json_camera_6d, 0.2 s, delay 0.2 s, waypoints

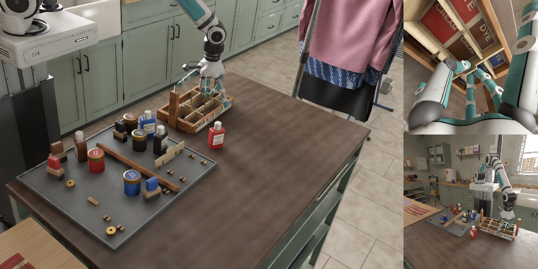R 22 -163 1543, -11 79 60, 57 -45 69, 14, tips 0 -15 146, 109 -36 133, 9 12 147, -9 12 147, -107 -35 134. Base. Camera 1683, 9 -82 -57
{"arm": {"position": [0.022, -0.163, 1.543], "rotation": [-0.818, -0.414, 0.400, 0.565, -0.449, 0.692], "gripper": 0.014, "thumb": [0.000, -0.015, 0.146], "index": [0.109, -0.036, 0.133], "middle": [0.009, 0.012, 0.147], "ring": [-0.009, 0.012, 0.147], "little": [-0.107, -0.035, 0.134]}, "base": [0.000, 0.000, 0.000]}

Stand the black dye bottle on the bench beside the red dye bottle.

{"arm": {"position": [0.015, -0.198, 1.486], "rotation": [-0.820, -0.403, 0.406, 0.563, -0.443, 0.698], "gripper": 0.029, "thumb": [0.000, -0.022, 0.147], "index": [0.113, -0.037, 0.129], "middle": [0.013, 0.018, 0.147], "ring": [-0.013, 0.018, 0.147], "little": [-0.113, -0.037, 0.129]}, "base": [0.000, 0.000, 0.000]}
